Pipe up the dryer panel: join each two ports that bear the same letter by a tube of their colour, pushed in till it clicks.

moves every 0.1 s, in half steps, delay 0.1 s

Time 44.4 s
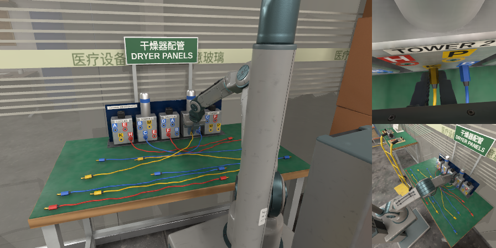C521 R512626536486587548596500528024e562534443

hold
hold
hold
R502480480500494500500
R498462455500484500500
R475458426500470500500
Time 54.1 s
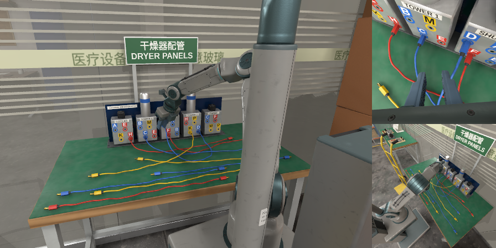C521 R472606504461586532564500577024e561526435

R466526455500448500500e535552543
R466528455498448500500
R465528457500448500500
R461528456500448500500
R461530456500448500500
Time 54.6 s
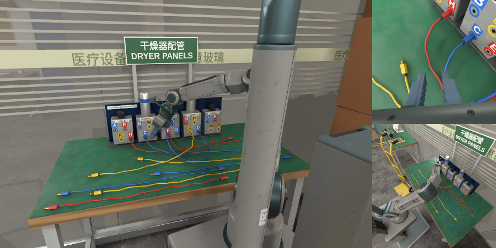C521 R463613492450586510519500598024e567540447

R463532457500448500500
R467528457500448500500
R469526460500452500500
R472524466500458500500
R478518474500468498500e478540520
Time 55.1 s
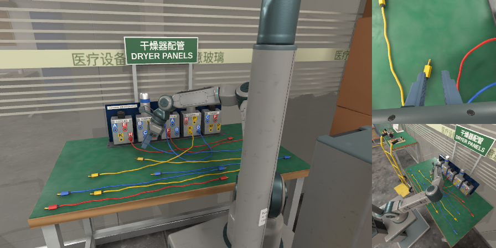C521 R455620482451586488477500597024e564553455

R485512481500478498500
R492506488500488500500
hold
hold
hold
R500504500500510500500
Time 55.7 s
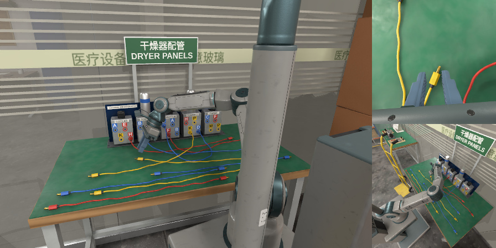C521 R452623478453587482463500593024e560559458

R502510500500520500500
R502514500500528500500
R502516500500534500500
R502520500500538500500
R504520501500538500500
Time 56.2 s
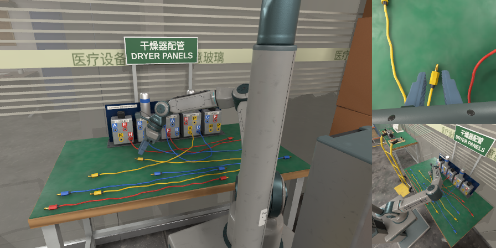C521 R452626478451587493486500599024e561551454

R502522500500532500500
R502524500500524500500
R500524500500514500500
R500524500
R500516500
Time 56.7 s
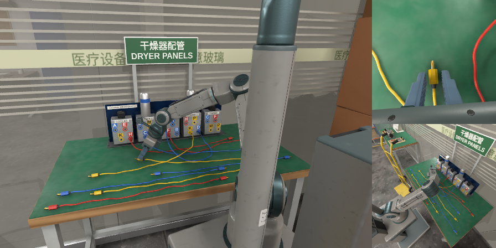C521 R452632478450587504509500600024e558545451

hold
hold
R500498500500500500476
hold
hold
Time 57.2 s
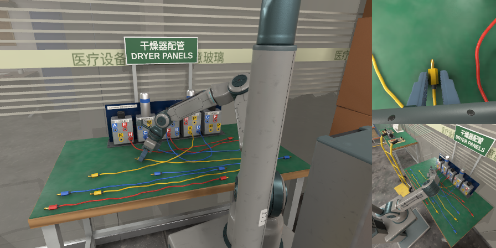C521 R452634478450587504509500600014e557545451

hold
R500496500500502500500
R500474500500508500500e504484491
R502452502500516500500
R508448514500528500500
R510458524500538500500
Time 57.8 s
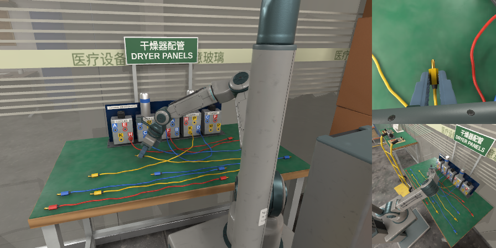C521 R453627479451587509518500598014e557538447

R512466533500546500500
R513470537500550500500
R515472539500552500500
R517472540500552500500
R517472542500550500500
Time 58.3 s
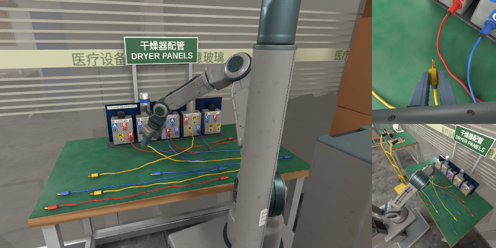C521 R457619489460587529559501580014e546523433

R517472542500550500500e461478470
R516474546500552500500e461488479
R513476551502550500500
R509484561500546500500
R504490566500540500500
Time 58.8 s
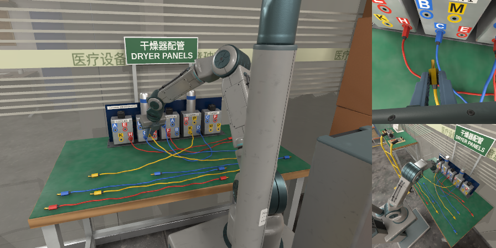C521 R460612502477586545589501545014e535521429

R498502565500526500500
R492506553500514500500
R494506531
hold
R500498500502500500500
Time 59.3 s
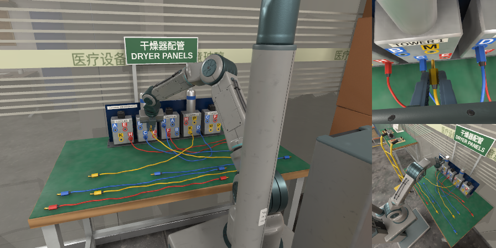C521 R460612515486587547596501528014e530527434

hold
hold
R500500500
R497500506
R496500511500500498500
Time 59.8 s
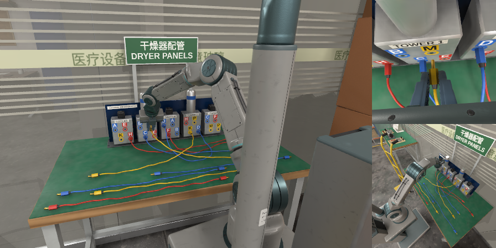C521 R460612515486587548596500528014e530527434

R495500515
R495500515
R494500519
R494500521
R494500523
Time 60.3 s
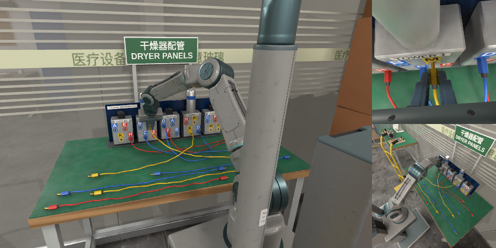C521 R458612519487587548596499528014e528531437

R493500525
R494500523
R493500525
hold
R495500515
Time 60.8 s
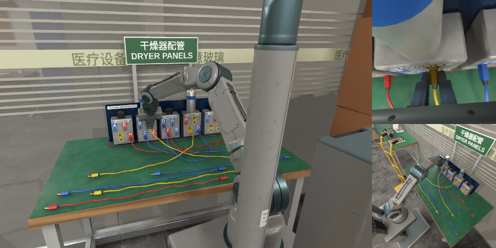C521 R458612521487588546596499528014e527533439

R497500508
R500500498
R501500496
hold
hold
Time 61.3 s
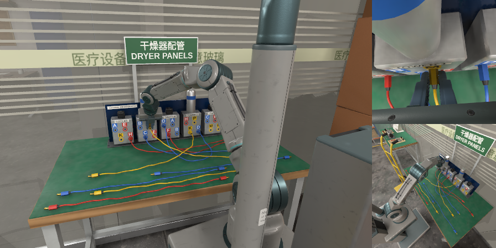C521 R458612521486587548596500528014e528532438

R502500498500500500510
R502500498500500500506
hold
hold
hold
hold
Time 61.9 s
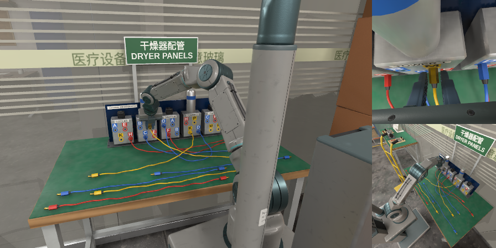C521 R458612521486587548596500528020e528532437

R510480481500506500500e508482487
R523462464500514500500
R556458451500526500500
R586472451500536500504
R613488472500544500500
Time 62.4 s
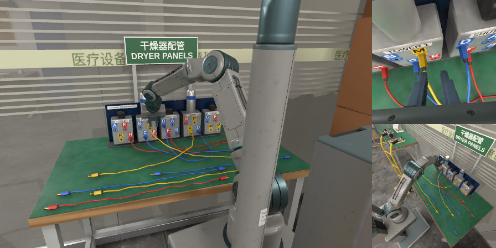C521 R469605512495586550599500510024e532521427

R627504497498548500500
R628520522498548500500e525490495
R628524534500548500500e524502511
R625526538500546500500
R623526537500546500500
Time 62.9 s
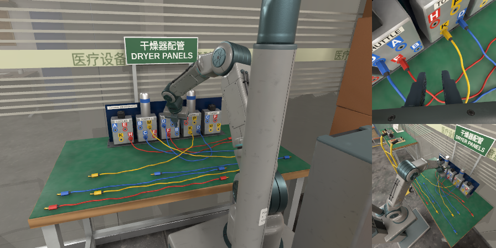C521 R504609517517587547594500466024e539518425

R623526539500546500500
R623528539500546500500
R623526539500546500500
R623526537498546500500e527532540
R621526537500544500500e531536542
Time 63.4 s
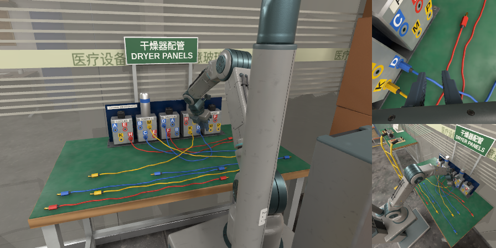C521 R537616527535587535571500429024e544524434

R619526536500542500500e529540542
R604522532500538498500e525540539
R589518527500534498500
R567514521500526500500
R548510515500518500500
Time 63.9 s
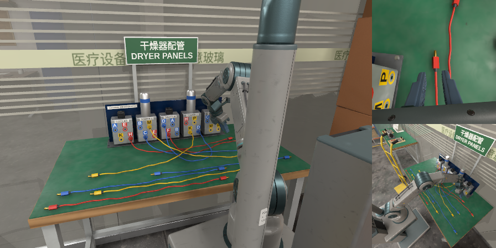C521 R564622535545587521543500410024e551534444

R523504506
hold
hold
R500500500
R500504500
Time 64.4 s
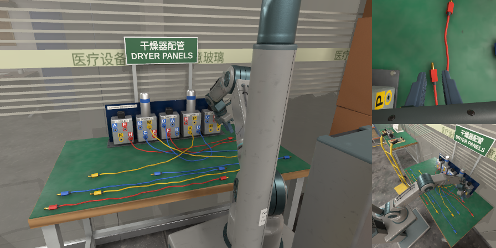C521 R567623536546587520540500408024e551536445

R500518502
R501534504500498500500
R501540504502496500500
R500538502
R500532502500498500500
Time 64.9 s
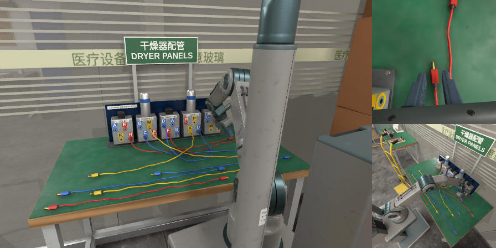C521 R567631537545587521541500409024e551539447

R500524502
R500512500
hold
hold
R500500500
R500500500500500500476
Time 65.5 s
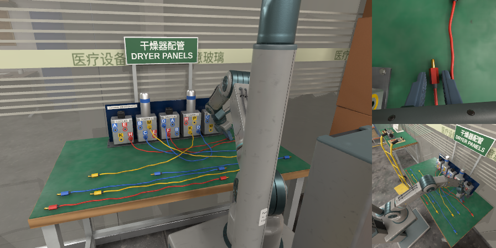C521 R567634537545587521542500409024e551540449

hold
hold
hold
R498496498500498500500
R496478491500490500500
R489460484500482500500
